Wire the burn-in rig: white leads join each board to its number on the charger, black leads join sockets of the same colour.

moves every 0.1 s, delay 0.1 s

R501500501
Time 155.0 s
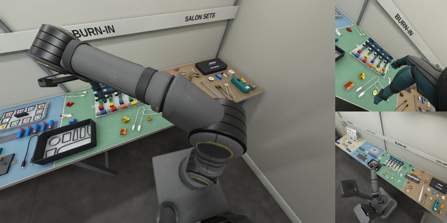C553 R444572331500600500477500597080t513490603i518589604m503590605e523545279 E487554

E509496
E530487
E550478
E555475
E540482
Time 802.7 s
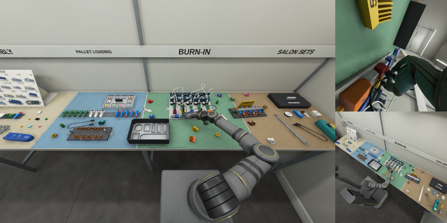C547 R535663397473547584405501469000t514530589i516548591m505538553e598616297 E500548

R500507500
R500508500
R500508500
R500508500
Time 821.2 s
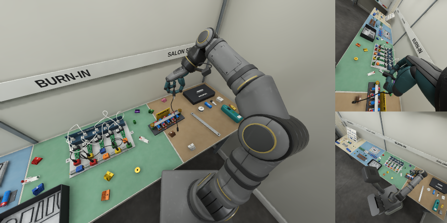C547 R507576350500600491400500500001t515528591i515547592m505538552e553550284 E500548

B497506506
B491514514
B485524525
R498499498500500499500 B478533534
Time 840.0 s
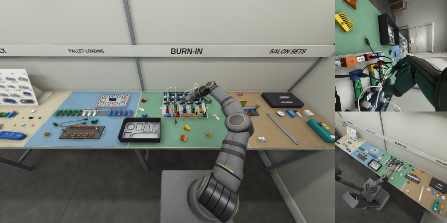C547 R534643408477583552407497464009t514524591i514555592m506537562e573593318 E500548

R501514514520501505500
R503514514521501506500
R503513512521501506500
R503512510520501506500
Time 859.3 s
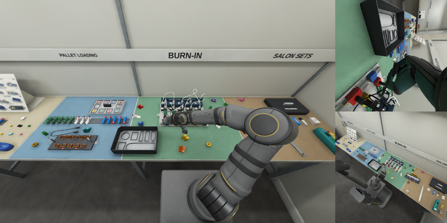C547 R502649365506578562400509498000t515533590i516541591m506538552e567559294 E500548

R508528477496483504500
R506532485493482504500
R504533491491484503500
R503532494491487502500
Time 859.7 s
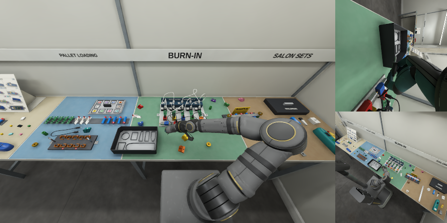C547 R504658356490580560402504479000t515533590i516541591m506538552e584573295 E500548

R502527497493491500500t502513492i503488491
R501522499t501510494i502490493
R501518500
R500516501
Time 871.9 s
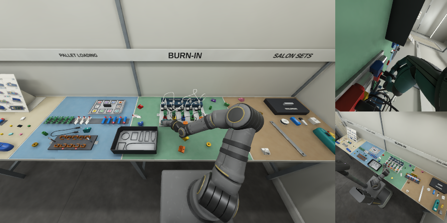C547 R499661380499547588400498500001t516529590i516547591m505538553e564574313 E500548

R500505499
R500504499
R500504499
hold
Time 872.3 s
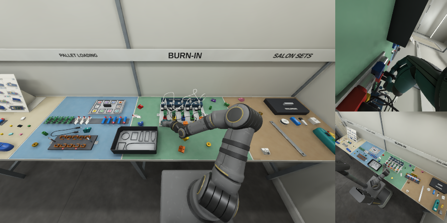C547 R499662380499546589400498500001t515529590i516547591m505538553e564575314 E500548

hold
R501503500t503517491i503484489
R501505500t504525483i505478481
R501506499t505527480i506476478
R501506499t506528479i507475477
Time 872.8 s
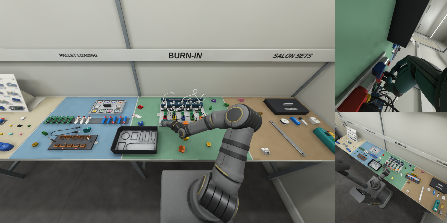C547 R499662380499546589400498500001t515529590i516547591m505538553e564575314 E500548

R501507499
R501507499
R500507499
R500507499
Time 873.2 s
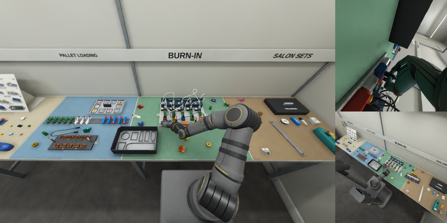C547 R499663379499546589400498500000t514530590i515548592m505538553e564576315 E500548

hold
Rt506527478
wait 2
R500504500t503515491i504484490
R500502500t501500500i500499500
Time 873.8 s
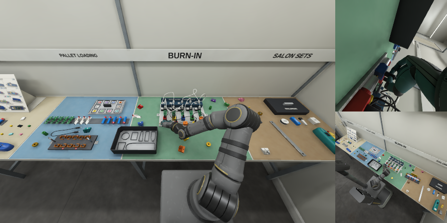C547 R499663380499546589400498500000t513530590i515548592m505538553e564576315 E500548

R501499501t500499500i500501500
R501497502t501499500i500502500
R501496502t501499500i500502500
R500495500t500498500i500502500
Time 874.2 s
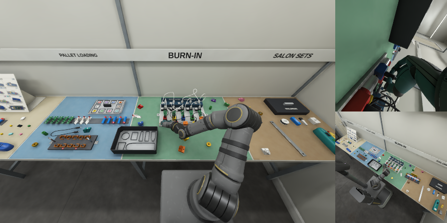C547 R499663379499547588400498500003t514528590i515550592m505538553e564575314 E500548

R500489495t500494500i499506499m500499503
R500480488i499505499m500499506
R501466482t501498500i500503500m500499506
R500455479m500500505
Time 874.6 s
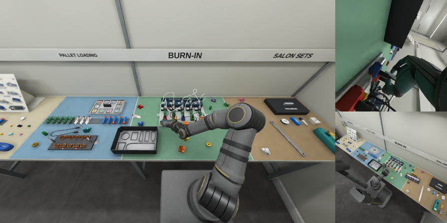C547 R499658377499547588400498500010t514523590i514555591m505536557e564572312 E500548

R496447479m500500504
R492447482e480459448
R493463488
R497482495
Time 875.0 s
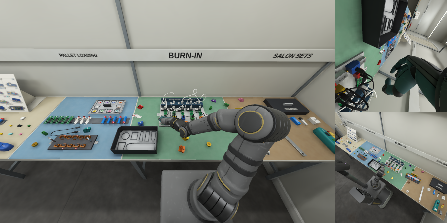C547 R498640370499547588400499500009t515524590i515555592m505536562e559557296 E500548

hold
R501499501
hold
hold
Rt500498504i499503505
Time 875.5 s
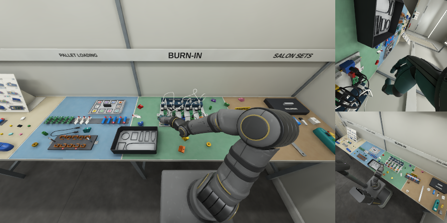C547 R497638369499547588400499500009t515524590i515555592m505536562e557554291 E500548

Rt500489511i498513512
Rt499476514i498526512
Rt499471508i499526506
Rt498477502i500519500
hold
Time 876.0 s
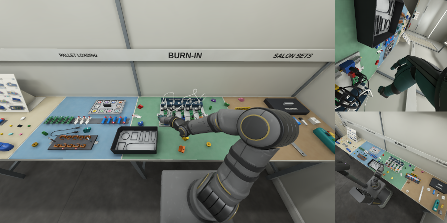C547 R497638369499547588400499500044t514502605i512581605m505536562e557554291 E500548

hold
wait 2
R499500500t500503501i500497501
R490498497t500510501i500490501
R480496495t500515501i500485501
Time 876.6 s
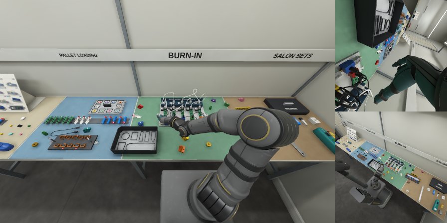C547 R497638369499547588400499500059t513490603i513588604m505536562e557554291 E500548

R468494492499500498500i500487500
R463493491498499496500t500510500i500488500
R468493491495497491500t500511500i500487500
R477495493492494486500t500513500i500487500
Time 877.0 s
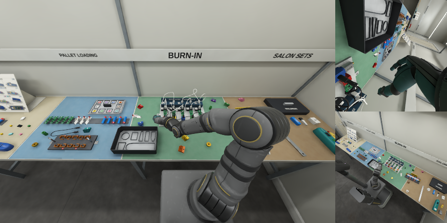C547 R488636367500548588400501500036t513505605i513571605m505536562e550552290 E500548

R484495496490492483500i500488500
R487496497489490483500t500509500i500495500
R488496497488489484500t500502500i500499500
R489496497487488486500t501512497i502486496m500500499
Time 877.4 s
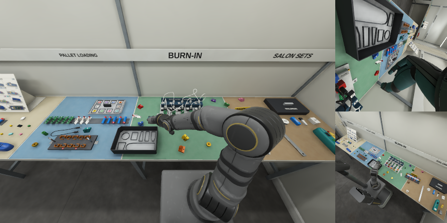C547 R480635364502556583402519490016t513518605i513557605m505536562e545550287 E500548

R490496498486487487500t500502500i500498500m500500501
R491496499486486489500t501511497i501491497m500501500
R491496499486485490500t503527489i504478489m500500498e511515528
R490496498486484491500t499498501i499504502m500500501
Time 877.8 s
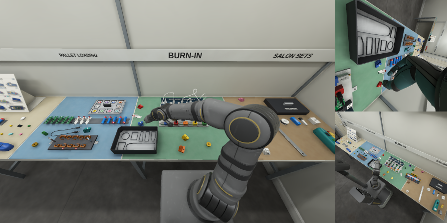C547 R476634363501569573410531471006t513525604i514551604m505536562e549553293 E500548

R491497498486483492500i498512504m500500501
R491497498486482494500t499489503
R492498499487482495500
R492497499487482495500
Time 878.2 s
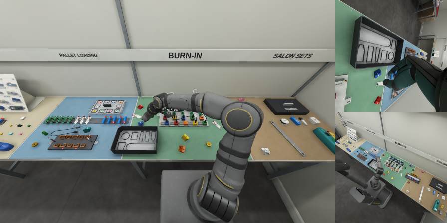C547 R472633362495580559421533448007t513525604i513554605m505537563e551559303 E500548

R492498499488482496500
R492497499488481497500
R492498499488481498500
R493497500488481498500
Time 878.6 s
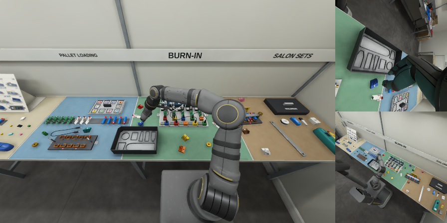C547 R469632361487589544437527427010t513523604i513555605m505537563e549568313 E500548

R493498500488481498500
R493498499488480499500
R493498499489480500500
R493498499489480501500
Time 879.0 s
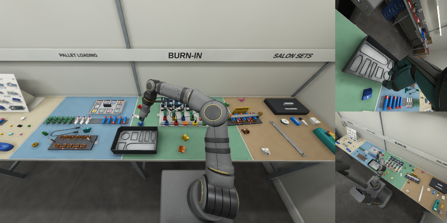C547 R466632360480594526458516411010t513523604i513555605m505537563e542577321 E500548

R493498500489480501500
R493498500490481501500
R496499500493487501500
hold
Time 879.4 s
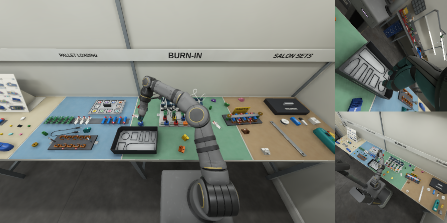C547 R463631359475597507481503402010t513523604i513555605m505537563e530588325 E500548

R501499500
hold
hold
hold
B500504500
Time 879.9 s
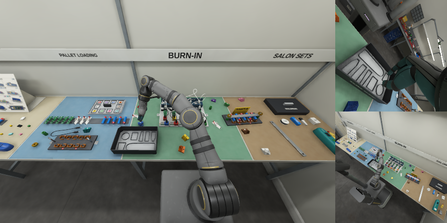C547 R462631359474597503486500401010t513523604i513555605m505537563e526590325 E500548

B500512500
B500522500
B500531500
B500539500
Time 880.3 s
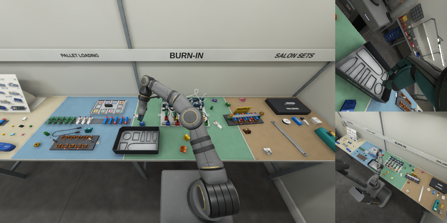C547 R462631359474596503486500401010t513523604i513555605m505537563e525590325 E500548

B500546500
B500553500
B500559501
B500564501
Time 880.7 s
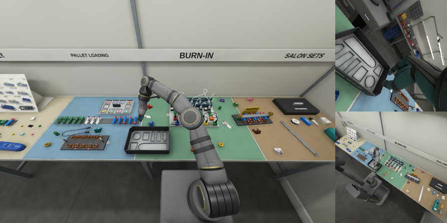C547 R462631359474597503486500401010t513523604i513555605m505537563e526590325 E500548

B500568500
B500571500
B500573500
B500574500
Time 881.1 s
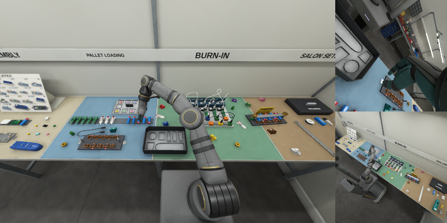C547 R462631359474597503486500401010t513523604i513555605m505537563e526590325 E500548

B500573500
B500571501
B500568501
B500564500
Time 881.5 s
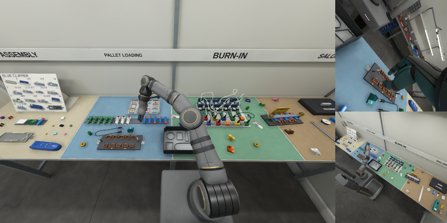C547 R462631359474597503486500401010t513523604i513555605m505537563e526590325 E500548

B500559500
B500553500
B500547500
B500539500
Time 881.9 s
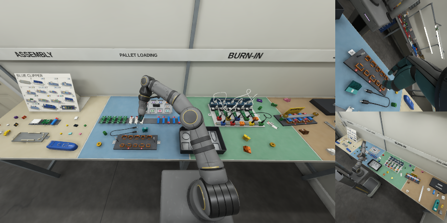C547 R462631359474597503486500401010t513523604i513555605m505537563e527590325 E500548

B500530500
B500521500
B500513500
hold
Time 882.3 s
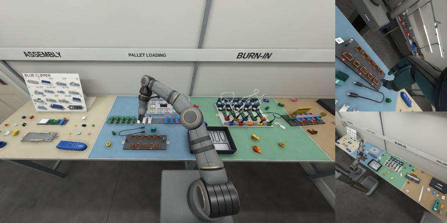C547 R462631359474597503486500401010t513523604i513555605m505537563e527590325 E500548

hold
hold
hold
hold
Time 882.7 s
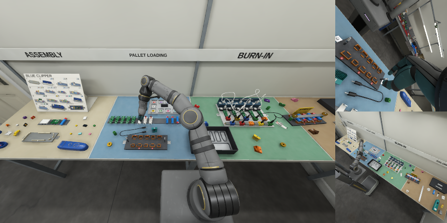C547 R462631359474597503486500401010t513523604i513555605m505537563e526590325 E500548

hold
hold
R501508500
R502519501
R502532501
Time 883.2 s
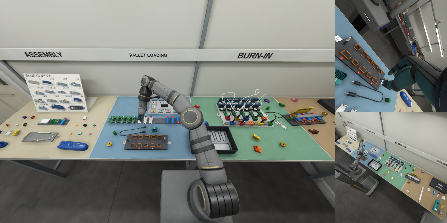C547 R462632359474597504486500401010t513523604i513555605m505537563e526590325 E500548

R503540501
R502542501
R503538501500501500500
R502529501
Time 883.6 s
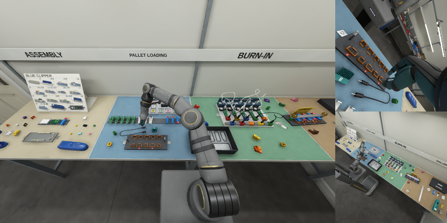C547 R463645359474597503486500401010t513523604i513555605m505537563e528594327 E500548

R502520501
R501511500
R501504500
R501501500
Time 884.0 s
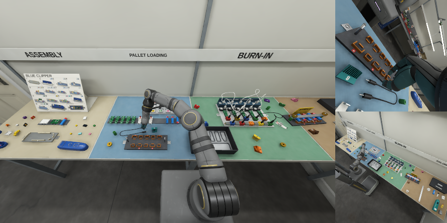C547 R463654360474597503485500401010t513523604i513555605m505537563e529598328 E500548

hold
hold
hold
R498507500
R495516501
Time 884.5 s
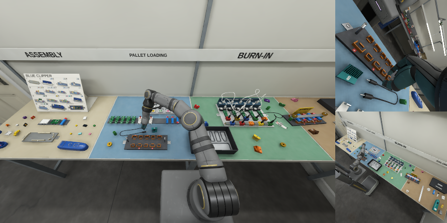C547 R463654360474597504485500401010t513523604i513555605m505537563e529598328 E500548

R492526501
R491532501
R493532501
R495527501
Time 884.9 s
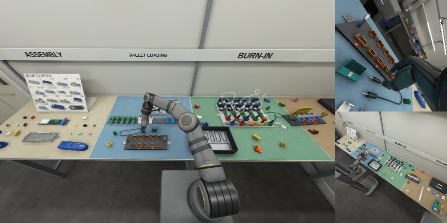C547 R460662360474597503485500401010t513523604i513555605m505537563e525603328 E500548

R497519501501500500500
R499513500
R500507500
hold
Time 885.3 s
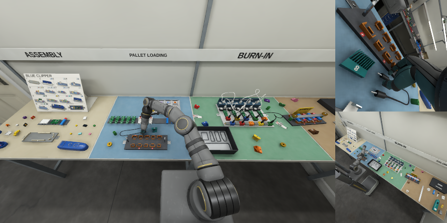C547 R459670360474597504485500401010t513523604i513555605m505537563e522608328 E500548

hold
hold
R502500500t500505500i500496500
R503500501
R503500501499499500500t500505500i500496500
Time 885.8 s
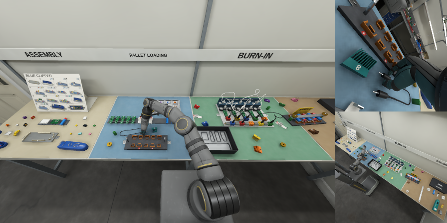C547 R459671361474597504485500401008t512524605i513553605m505537563e522608328 E500548

Rt501506500i501496500
Rt501505500i501496500
R501500499500500500500i500501500
Rt501508497i500494498m500500499
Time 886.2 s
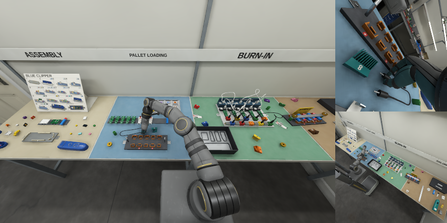C547 R459671361474597503486500401003t512528605i513551606m505537563e522609328 E500548

Rt502514494i502487495m500500497
Rt503519492i503481492
R501498500t502517493m500500497
R501490500t502513496i503484494m500500497
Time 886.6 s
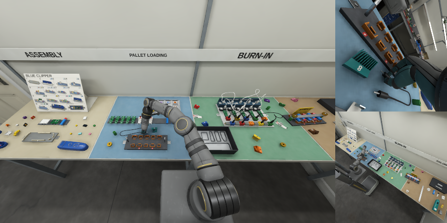C547 R459671361475597503486500401000t512531604i513550605m505537560e522609328 E500548

R501478500t501507498i502490497
R501462500500503500500t501506498i501492497m500500497
R501451501499506499500
R500442501499509499500m500500498
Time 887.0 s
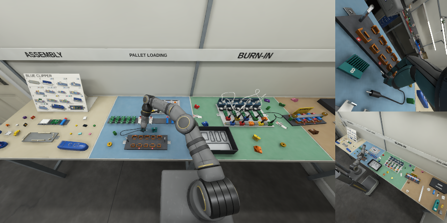C547 R459662361475597504484500401001t513530604i513549605m505537557e523605328 E500548

R499437501498512498500i501493498m500500498
R499434501498515498500
R500434500498516498500m500500498
R501434498498516498500
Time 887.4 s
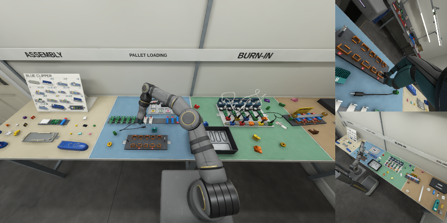C547 R459640361478597506469499405001t513530604i513550605m506537555e526594326 E500548

R502434496498515498500e508474491
R503435494498515498500t500509497i501490496m500501499
R505436492498515498500t500511497i502489496
R507436489498516498500t501513496i503487495
